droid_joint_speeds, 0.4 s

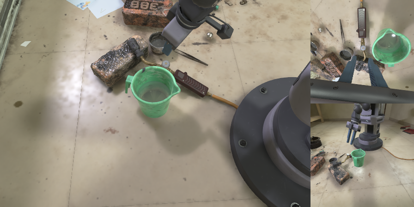R joints -26 33 122 -59 17 78, 474 122 230, 36 -11 -93, -4 99 -13, 36. Torso joints 196. Camera 176 505 775, 33 -34 -88, -74 -67 -2

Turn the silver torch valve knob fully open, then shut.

done
